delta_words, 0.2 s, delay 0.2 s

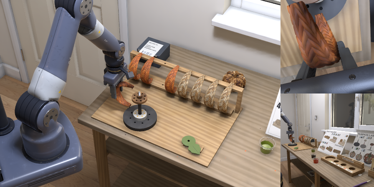R -119 1266 1379, 0 100 0, -47 0 -88, 40. Base. Camera 2115, -1 68 73, 100 2 0

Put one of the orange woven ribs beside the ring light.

R right 10 down 13 near 10 cw 3 close 10 B500500500
